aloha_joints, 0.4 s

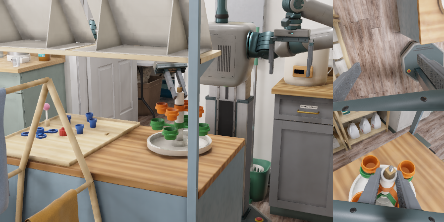R joints 103 34 -99 125 -120 53 59, 602 15 214, 49 51 -70, 72 -69 0, 32. L joints 123 72 -94 122 -66 108 -127, 427 401 303, 0 0 -100, 0 -100 0, 128. Torso joints 725. Base. Camera 2226 708 618, -88 -41 -26, -42 91 0
[2.147, 1.251, -1.634, 2.122, -1.152, 1.880, -2.209, 1.00, 1.798, 0.592, -1.734, 2.179, -2.099, 0.919, 1.024, 0.25, 0.725, 0.000, 0.000, 0.000]

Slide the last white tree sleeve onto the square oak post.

[2.147, 1.251, -1.634, 2.122, -1.152, 1.880, -2.209, 1.00, 1.790, 0.592, -1.736, 2.178, -2.109, 0.919, 1.027, 0.00, 0.725, 0.000, 0.000, 0.000]
